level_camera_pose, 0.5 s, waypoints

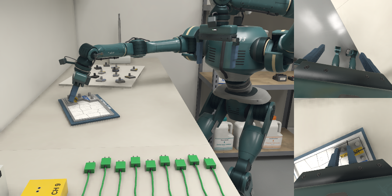R -321 355 1072, -39 92 -10, -25 0 97, 24. L 228 165 877, 0 100 0, -75 0 66, 110. Base. Camera 391, 0 31 95, 100 0 0
R420589518461592490475500597024 L557541469500600500425500566110 B500500500

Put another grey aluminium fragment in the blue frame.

R420583518
